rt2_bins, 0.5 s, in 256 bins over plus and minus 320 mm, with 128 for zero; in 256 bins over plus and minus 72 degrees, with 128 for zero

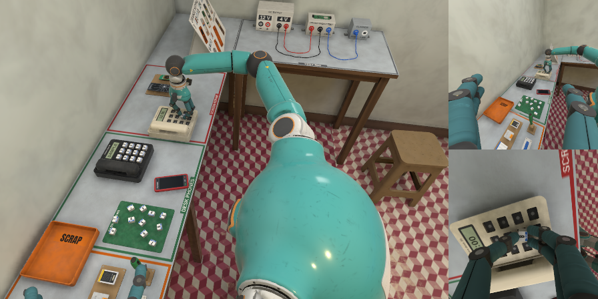R 518 -455 55, -1 0 -100, -99 13 1, 12, tips 0 -15 146, 12 14 146, -12 14 146. L 326 286 421, 57 -81 -17, -82 -55 -14, 126, tips 0 75 145, 12 -74 147, -12 -74 147. Base. Camera 103 334 879, 18 -61 -77, -96 -29 0

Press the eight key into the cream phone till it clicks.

0 128 128 132 128 128 151 255 128 128 128 128 128 128 128 128 128 128 128 128 128 128 128 0 128 128 128 128 128 128 128 128 128 128 128 128
